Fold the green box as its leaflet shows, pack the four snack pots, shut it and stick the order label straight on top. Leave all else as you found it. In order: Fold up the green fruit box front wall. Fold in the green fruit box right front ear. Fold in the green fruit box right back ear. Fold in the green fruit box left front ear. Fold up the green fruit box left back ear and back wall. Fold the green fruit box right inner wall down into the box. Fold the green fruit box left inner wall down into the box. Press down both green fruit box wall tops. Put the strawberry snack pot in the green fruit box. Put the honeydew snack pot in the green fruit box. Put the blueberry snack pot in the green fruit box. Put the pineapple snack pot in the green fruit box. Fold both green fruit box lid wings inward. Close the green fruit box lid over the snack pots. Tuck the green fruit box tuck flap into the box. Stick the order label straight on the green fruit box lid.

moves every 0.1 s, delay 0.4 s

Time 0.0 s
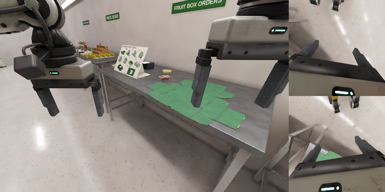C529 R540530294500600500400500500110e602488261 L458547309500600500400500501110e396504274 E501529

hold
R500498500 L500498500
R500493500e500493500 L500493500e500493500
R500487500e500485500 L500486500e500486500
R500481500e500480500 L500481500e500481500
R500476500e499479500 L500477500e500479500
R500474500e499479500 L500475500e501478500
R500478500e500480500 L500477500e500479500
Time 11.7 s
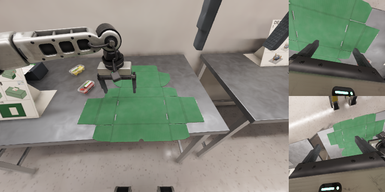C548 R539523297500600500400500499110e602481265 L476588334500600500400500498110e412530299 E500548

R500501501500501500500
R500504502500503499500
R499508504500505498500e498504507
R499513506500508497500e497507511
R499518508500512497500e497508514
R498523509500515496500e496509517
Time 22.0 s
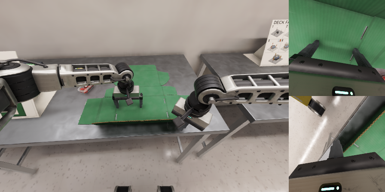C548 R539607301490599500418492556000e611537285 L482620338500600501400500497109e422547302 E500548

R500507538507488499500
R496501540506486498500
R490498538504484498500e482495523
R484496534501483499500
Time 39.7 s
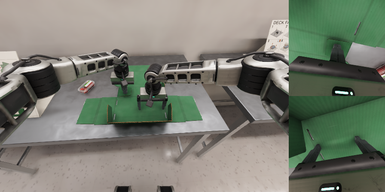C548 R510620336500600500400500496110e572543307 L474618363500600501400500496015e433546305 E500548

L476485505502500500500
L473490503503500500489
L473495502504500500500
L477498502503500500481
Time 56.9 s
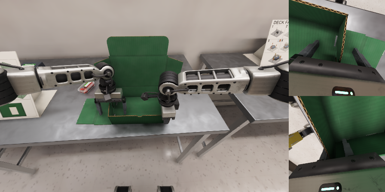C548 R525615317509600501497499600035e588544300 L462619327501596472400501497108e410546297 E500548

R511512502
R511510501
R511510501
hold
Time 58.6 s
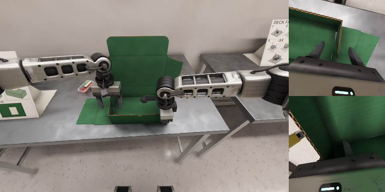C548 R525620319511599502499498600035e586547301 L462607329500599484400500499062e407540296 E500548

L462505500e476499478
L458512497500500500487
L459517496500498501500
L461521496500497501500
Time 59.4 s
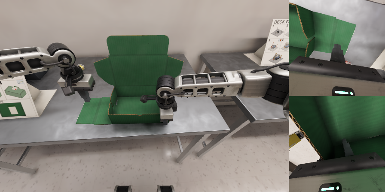C548 R525619318512599502499498600035e586546301 L437600331500600500400500498000e388533280 E500548

L477519498500496501500
L485512499499497501500
L493506500
hold
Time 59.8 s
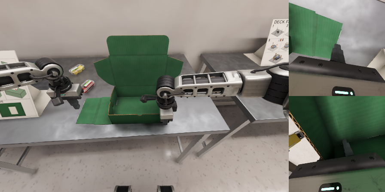C548 R525619318512599502499498600035e586546301 L419612329499600500400499491000e383536272 E500548

hold
hold
hold
hold
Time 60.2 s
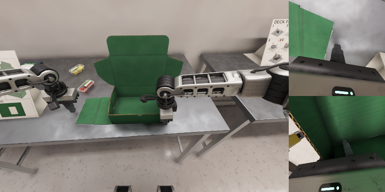C548 R525619318512599502499498600035e586546301 L414616328498600500401498487000e381538270 E500548

L501501501
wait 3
L501503500
L502506500
L504509500500499500500
L506510500
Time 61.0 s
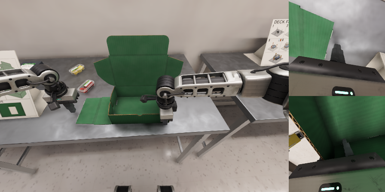C548 R525619318512599502499498600035e586546301 L414616328498600500401498487000e381538270 E500548

L509509500500499500500
L510506500
L509503501
L508502501
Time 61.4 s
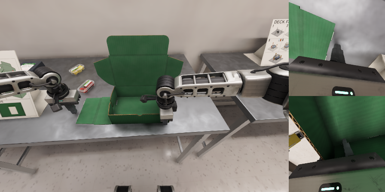C548 R525619318512599502499498600035e586546301 L415619328498600500401498486000e382538270 E500548

L506501501498500499500
L505500501496500498500
L505499501492500497500
L505497501488500496500
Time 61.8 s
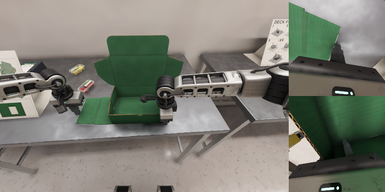C548 R525619319512599502499498600035e586546301 L419620328497600500401497486000e383539272 E500548

L505496501486501494500
L505496501486502492500
L506496502489505491500
L506496502493509490500
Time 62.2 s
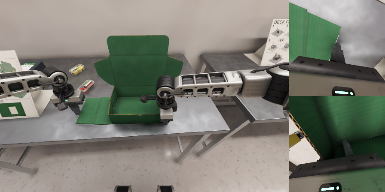C548 R525619318512599502499498600035e586546301 L419620328498600491401497485000e384540274 E500548

L505496502497511489500
L505496502500512488500e499499498
L506494502503510487500e495496494
L508493502504507485500
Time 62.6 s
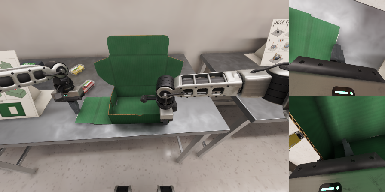C548 R525619318512599502500498600035e586546301 L419618327506597475401504489000e388541279 E500548

L511492501505502484500
L514492500506497484500
L518491498507494484500
L521490495507492485500
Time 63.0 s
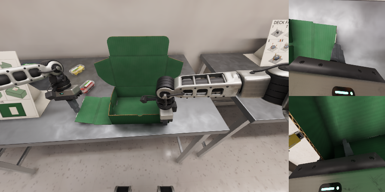C548 R525620319512599502500498600035e586547301 L420616328519594473403522506000e388541279 E500548

L524492490507492489500
L521493489507492493500
L516495491505493496500
L512497494503496498500
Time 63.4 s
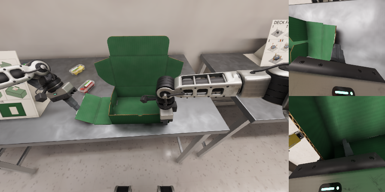C548 R525620319512599502500498600035e586547301 L424611328541590485409542504000e383541271 E500548

L507500496
hold
L502501500500500500500
L502501500
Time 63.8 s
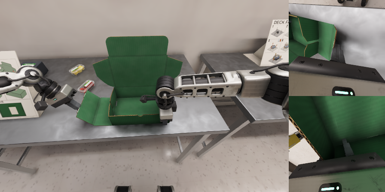C548 R525620319512599503499497600036e586547301 L431608324549587498413549498000e378540262 E500548

hold
hold
L503498499500500500500
L507493497500499501500
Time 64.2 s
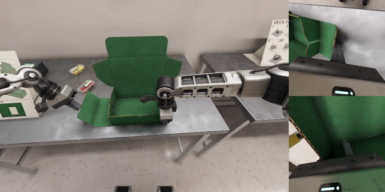C548 R525620319512599503499497600036e586547301 L432608323550587500413550498000e377539260 E500548

L512486495500498503500
L517480494501498504500
L521478495501498505500
L523479497500499506500
L525480500499500508500
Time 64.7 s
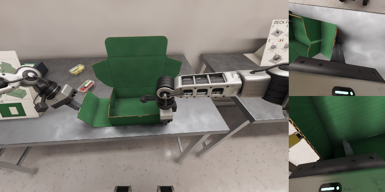C548 R525620319512599503499498600036e586547301 L434606322548588501412548497000e377539260 E500548

R502511499497501499497 L526482501499500509500
L528485502499500509500
L529489502499500509500e518491532
L530492503499501509500e521492533
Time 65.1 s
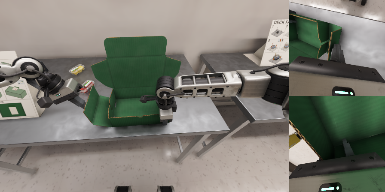C548 R525620319512599503499497600036e586547301 L442596320540592503408540495000e377536261 E500548

L530495503499501509500e525494534
L531500503499500509500
L531504502499500508500
L529510502499500507500
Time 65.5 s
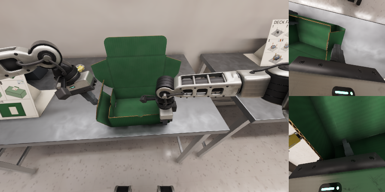C548 R525620319512599503499497600036e586546301 L454590321526596502404527494000e383533272 E500548

L527515503499500507500
L524520503499500507500
L521525502499500507500
L517527502500500507500
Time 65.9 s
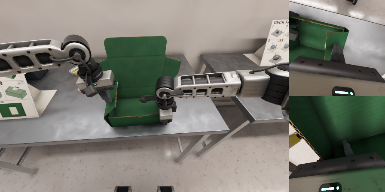C548 R525620319512599503499497600036e586547301 L468590321514599501401514494000e394532287 E500548

L511529502500500506500
L501530501499500506500
L492530501499500506500
L488528501500500506500
